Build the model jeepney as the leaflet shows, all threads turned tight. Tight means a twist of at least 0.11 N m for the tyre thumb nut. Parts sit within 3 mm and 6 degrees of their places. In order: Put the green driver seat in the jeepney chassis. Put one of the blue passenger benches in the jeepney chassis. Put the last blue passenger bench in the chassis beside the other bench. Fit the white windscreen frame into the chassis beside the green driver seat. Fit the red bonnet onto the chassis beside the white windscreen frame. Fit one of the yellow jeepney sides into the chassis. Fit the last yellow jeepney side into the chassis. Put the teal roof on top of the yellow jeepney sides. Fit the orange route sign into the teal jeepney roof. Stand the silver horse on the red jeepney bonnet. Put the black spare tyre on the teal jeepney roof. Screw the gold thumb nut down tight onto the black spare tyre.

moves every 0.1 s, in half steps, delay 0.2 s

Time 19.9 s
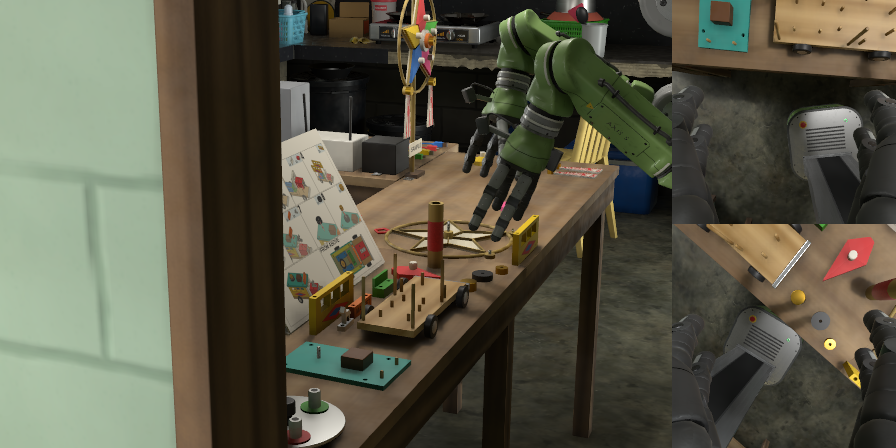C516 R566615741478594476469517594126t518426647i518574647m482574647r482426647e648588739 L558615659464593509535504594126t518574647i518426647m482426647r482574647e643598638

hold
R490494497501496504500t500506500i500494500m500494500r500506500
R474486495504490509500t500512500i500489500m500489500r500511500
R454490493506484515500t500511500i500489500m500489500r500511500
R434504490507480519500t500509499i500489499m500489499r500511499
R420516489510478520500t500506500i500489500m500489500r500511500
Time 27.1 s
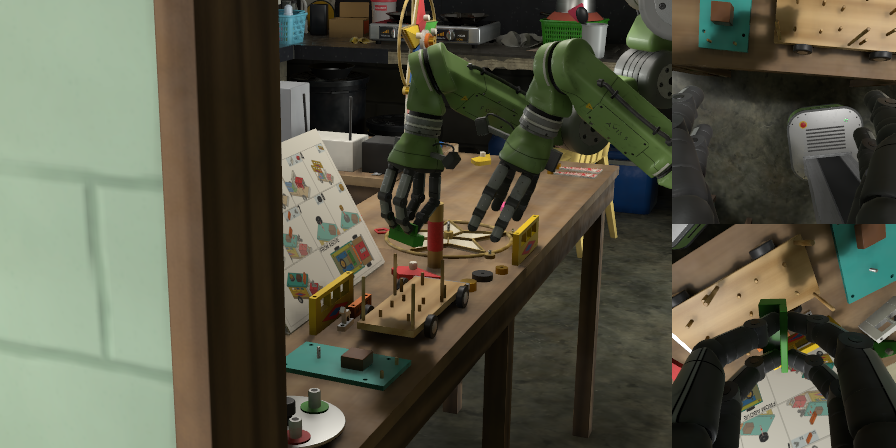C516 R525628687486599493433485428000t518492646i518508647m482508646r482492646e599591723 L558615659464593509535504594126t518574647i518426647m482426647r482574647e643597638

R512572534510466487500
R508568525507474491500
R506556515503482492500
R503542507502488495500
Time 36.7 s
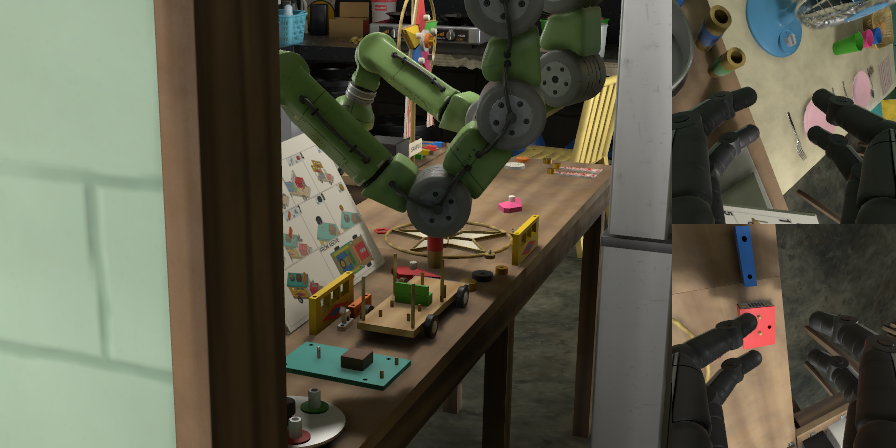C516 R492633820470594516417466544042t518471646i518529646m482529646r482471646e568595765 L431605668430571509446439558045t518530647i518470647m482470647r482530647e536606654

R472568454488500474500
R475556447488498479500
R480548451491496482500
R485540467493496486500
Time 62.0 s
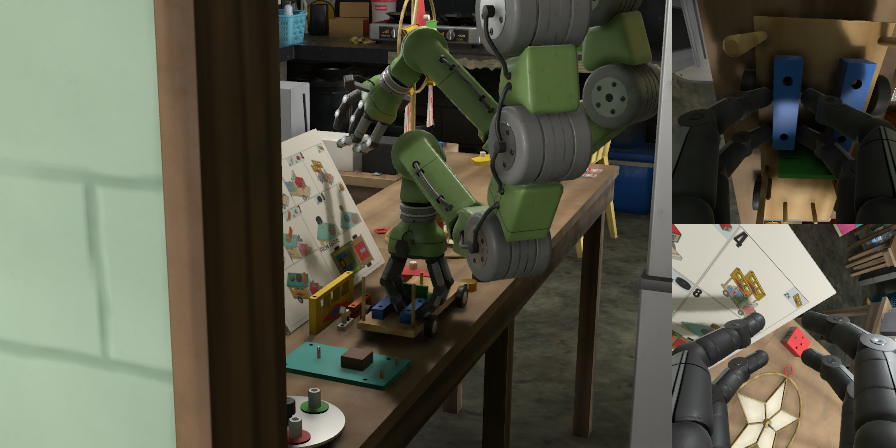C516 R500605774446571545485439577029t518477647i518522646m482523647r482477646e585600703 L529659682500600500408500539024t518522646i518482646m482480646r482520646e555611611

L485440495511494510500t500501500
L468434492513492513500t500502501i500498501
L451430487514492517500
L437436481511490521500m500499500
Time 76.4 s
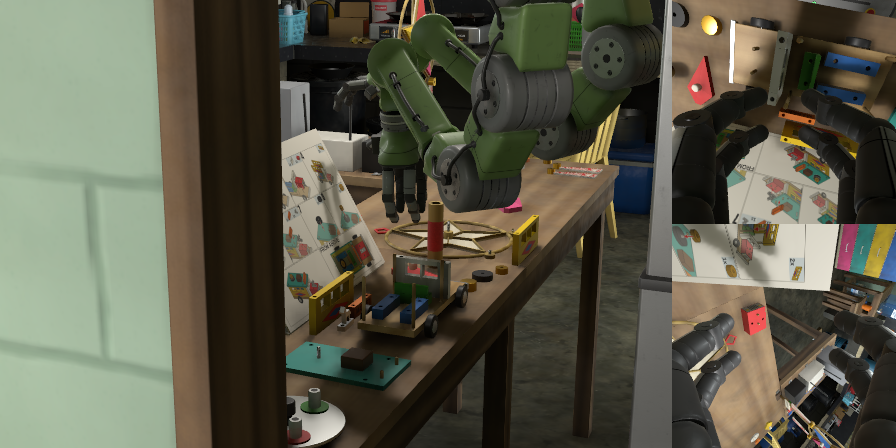C516 R506600780449571549436431533082t518451647i518549647m482549647r482451646e589588701 L523619699503598520478520405027t518521646i518478647m482478647r482521647e549594622

L433454431529474541500
L430458429525474541500
L427460428522474541500
L424464428517472541500
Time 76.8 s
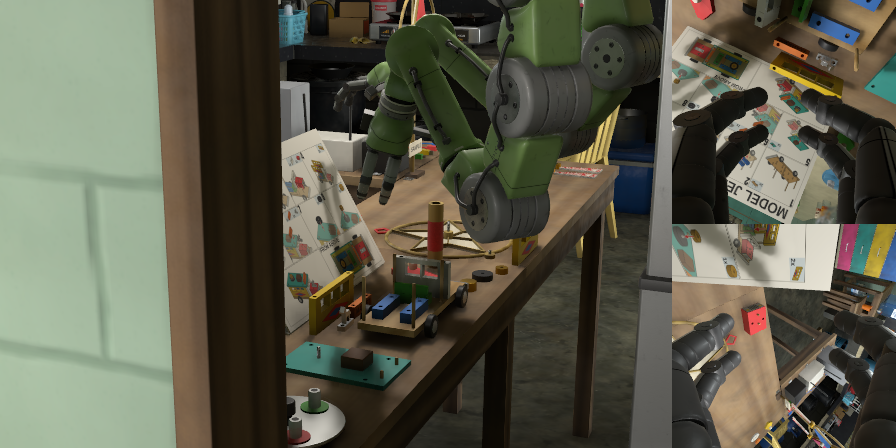C516 R506600781449571549436431533082t518451647i518549647m482549647r482451646e588588701 L507607686470587539488537408027t518521646i518478647m482478647r482521647e557598605

L421468423514472539500e544494435
L418470422510472534500e539488450
L415472422506472532500
L414474420503470527500
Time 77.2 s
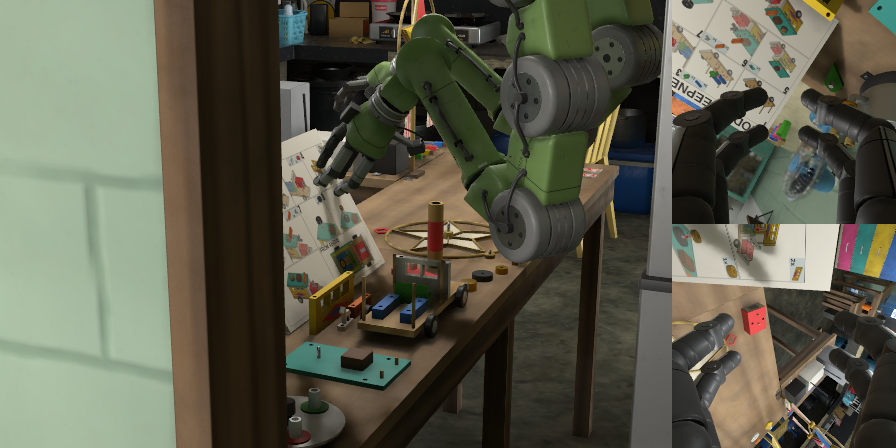C516 R506600780449571549436431533082t518451647i518549647m482549647r482451646e589588701 L492600672443572540494545411027t518521646i518478647m482478647r482521647e564598594

L411476419503472519500
L410478420500472512500
L409480419501474504500
L407480417501476497500
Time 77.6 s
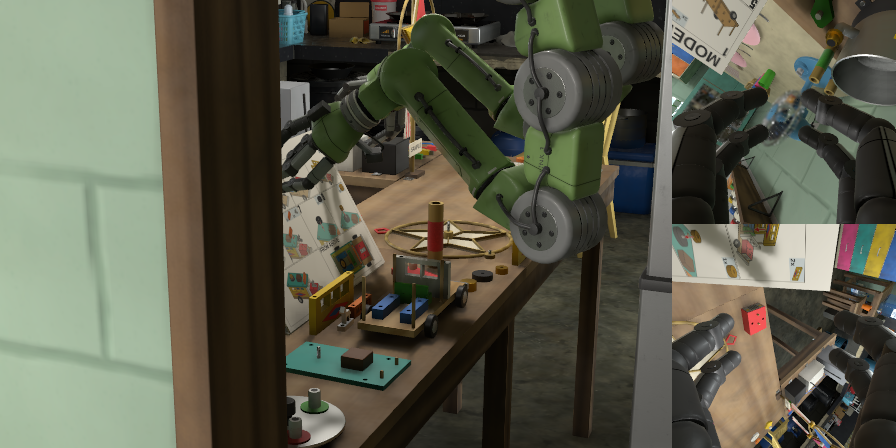C516 R506600780449571549436431533082t518451647i518549647m482549647r482451646e589587701 L470594652423558527505548412027t518521646i518478647m482478647r482521647e568598594

L406482415502476492500
L410484418506478487500
L416488423506480484500
L428492435506484484500
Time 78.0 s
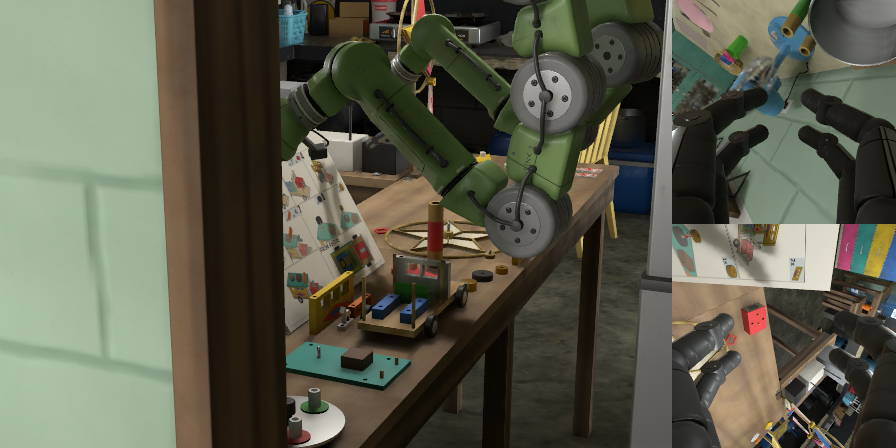C516 R506600781449571549436431533082t518451647i518549647m482549647r482451646e589587701 L452590636421560515520548415027t518521646i518478647m482478647r482521647e558598601

L443496446507488486500
L459502460507490488500
L474508471505494492500
L487506484502496496500
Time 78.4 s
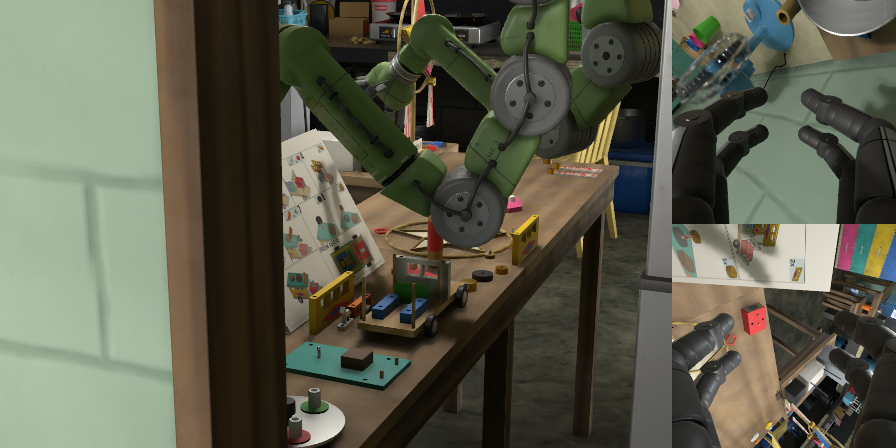C516 R506600780449571549436431533082t518451647i518549647m482549647r482451646e589587701 L436589622427568510535549421027t518521646i518478647m482478647r482521647e540595604

hold
hold
hold
hold
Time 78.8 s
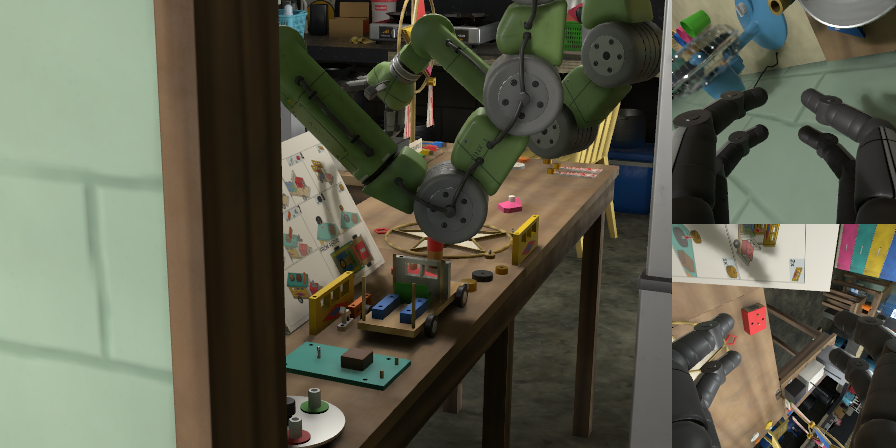C516 R506600780449571549436431533082t518451647i518549647m482549647r482451646e589587701 L432590618430571509540550423027t518521646i518478647m482478647r482521647e536594604

hold
L503500501
hold
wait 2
B502497500
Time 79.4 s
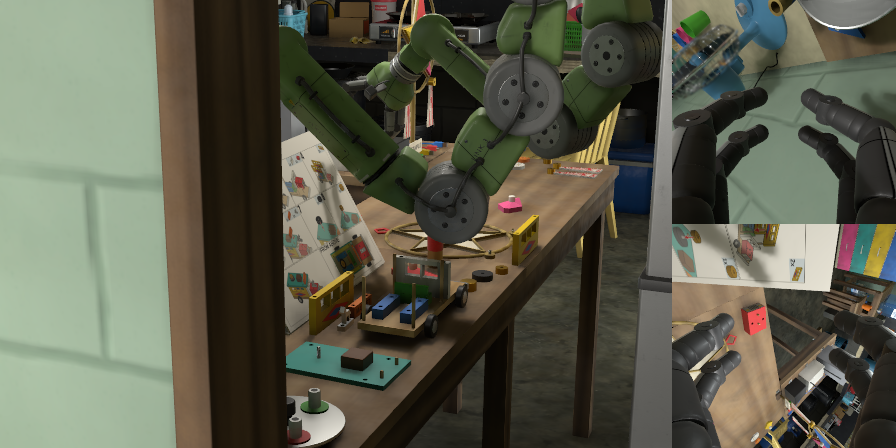C516 R506600780449571549436431533082t518451647i518549647m482549647r482451646e589587701 L432591618430571509540550423027t518521646i518478647m482478647r482521647e536594604

B507490500
B515478501
B523467501
B529459501
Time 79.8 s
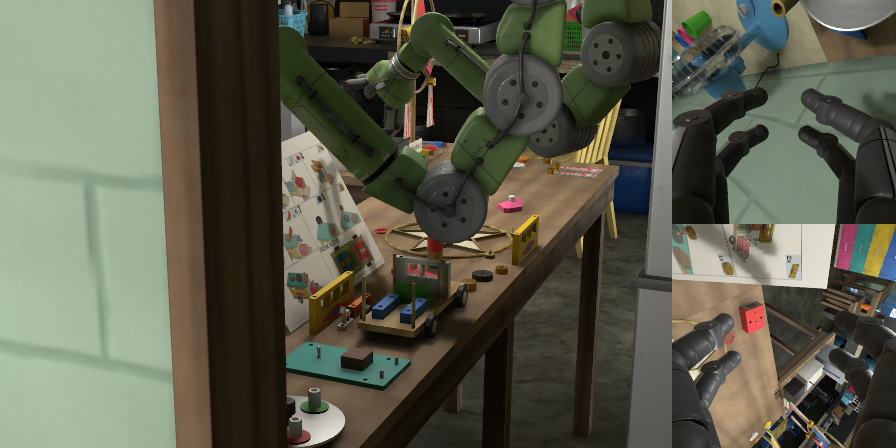C516 R505598784449570549436430532082t518451647i518549647m482549647r482451646e588587707 L431591622430571510540550423027t518521646i518478647m482478647r482521647e535594610

B533454501
B535451501
B535451501
B532455501
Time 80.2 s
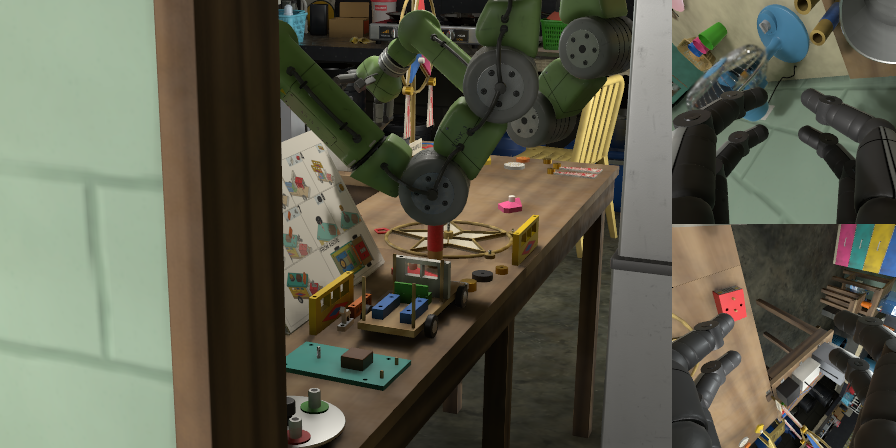C516 R500600810449571548436431533082t518451647i518549647m482549647r482451646e582587730 L426591648430571509540550423027t518521646i518478647m482478647r482521647e530594633

B527462501
B521470501
B514479501
B507490500
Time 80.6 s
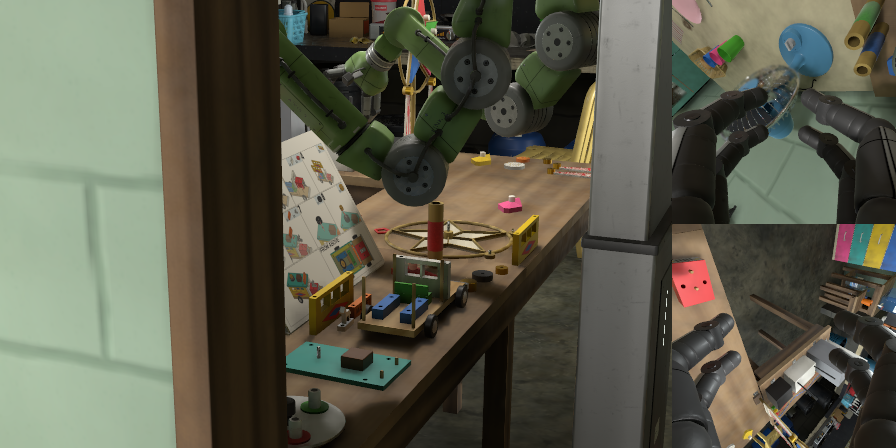C516 R495600831448571548435431533082t518451647i518549647m482549647r482451646e578587751 L422591668430571508541549423027t518521646i518478647m482478647r482521647e526594654

hold
hold
hold
hold
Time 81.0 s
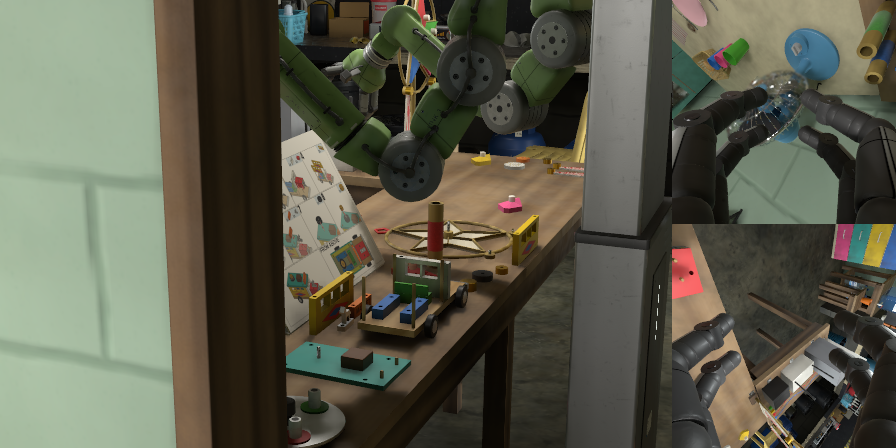C516 R494599833448571548436431532082t518451647i518549647m482549647r482451646e578587754 L421590670430571509541550423027t518521646i518478647m482478647r482521647e525594657

hold
hold
hold
hold
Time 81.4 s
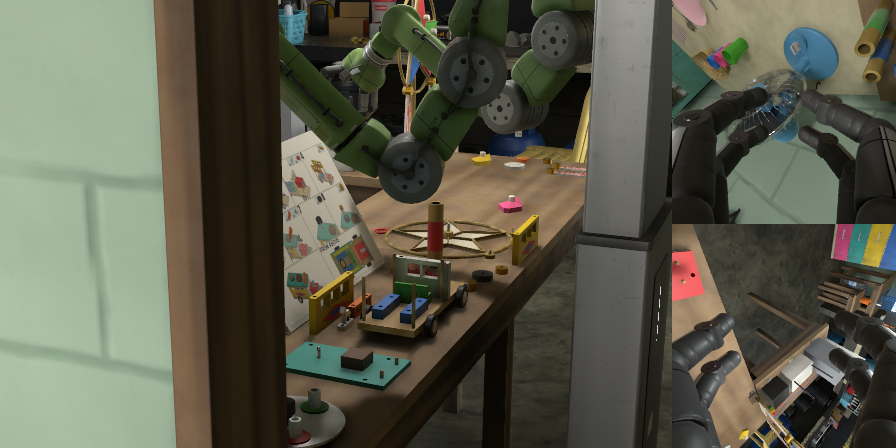C516 R494600833448571548435431532082t518451647i518549647m482549647r482451646e577587754 L421591670430571509541550423027t518521646i518478647m482478647r482521647e525594657

hold
R504516495500500500500
R504540495498500497500
R505562497494500494500
